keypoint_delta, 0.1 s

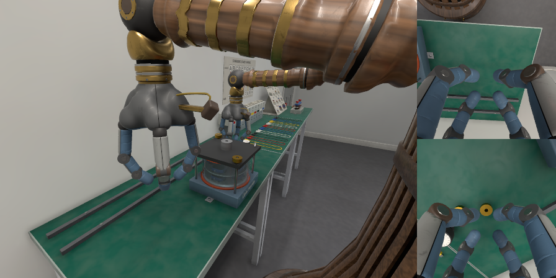R 128 318 866, 0 100 -1, -91 1 42, 39, tips 0 -29 179, 29 0 179, 0 29 179, -29 0 179. L -90 200 337, 1 100 1, 27 1 -96, 38, tips 0 29 179, 29 -1 179, 0 -29 179, -29 0 179. Camera 1205, 0 34 94, 100 -1 0

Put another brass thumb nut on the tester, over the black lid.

R500520500507500507493500498t500500501i500500500m500500500r500501500 L487501488504500497491500502t500500501i500500500m500500500r500500500
